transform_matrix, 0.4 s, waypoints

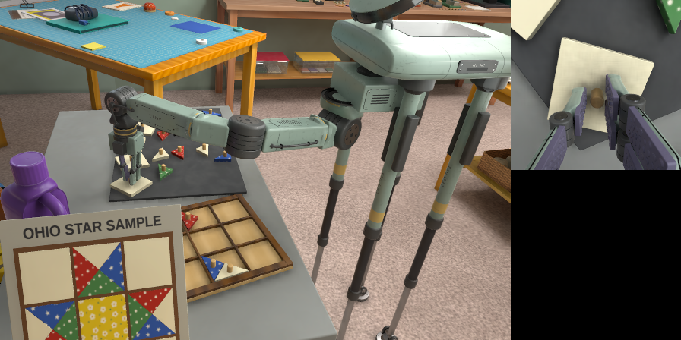R 852 -70 44, 0 0 -100, -86 51 0, 18. Base. Camera 798 1024 750, -25 -81 -53, -96 25 7
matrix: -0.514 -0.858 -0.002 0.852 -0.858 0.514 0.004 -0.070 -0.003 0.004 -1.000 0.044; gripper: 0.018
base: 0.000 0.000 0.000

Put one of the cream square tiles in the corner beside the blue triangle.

matrix: -0.514 -0.858 0.000 0.852 -0.858 0.514 0.004 -0.070 -0.003 0.002 -1.000 0.042; gripper: 0.000
